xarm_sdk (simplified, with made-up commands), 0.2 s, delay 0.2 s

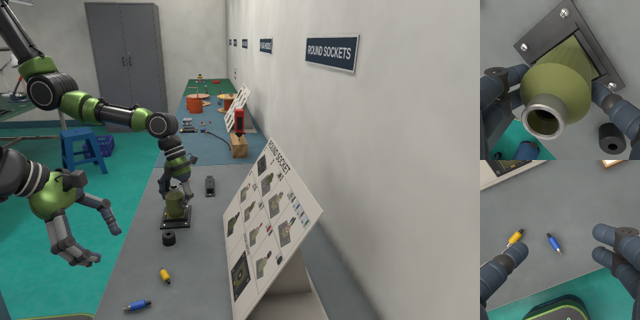R 488 -309 192, 55 -11 -82, -30 -95 -7, 58, tips 0 -38 145, 12 37 147, -12 37 147. L 579 61 70, -15 14 -98, 71 -67 -21, 51, tips 0 34 145, 12 -34 146, -12 -34 146. Base. Camera 686 -786 531, 11 92 -37, 99 -12 0
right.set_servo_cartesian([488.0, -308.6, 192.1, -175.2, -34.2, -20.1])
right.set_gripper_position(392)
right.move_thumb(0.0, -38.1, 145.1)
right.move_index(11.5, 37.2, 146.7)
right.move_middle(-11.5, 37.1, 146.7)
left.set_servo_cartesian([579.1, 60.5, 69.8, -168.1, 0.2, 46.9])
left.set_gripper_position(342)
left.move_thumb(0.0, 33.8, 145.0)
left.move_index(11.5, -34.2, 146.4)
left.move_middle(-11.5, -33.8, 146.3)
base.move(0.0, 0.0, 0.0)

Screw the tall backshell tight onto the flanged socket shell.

right.set_servo_cartesian([487.8, -308.6, 192.2, -175.3, -34.1, -20.0])
right.set_gripper_position(394)
right.move_thumb(0.0, -37.8, 145.1)
right.move_index(11.5, 37.6, 146.7)
right.move_middle(-11.5, 37.5, 146.8)
left.set_servo_cartesian([577.9, 59.7, 69.9, -168.7, 0.3, -10.2])
left.set_gripper_position(241)
left.move_thumb(0.0, 10.1, 138.4)
left.move_index(11.5, -13.3, 142.4)
left.move_middle(-11.5, -13.9, 142.4)
base.move(0.1, 0.1, 0.0)
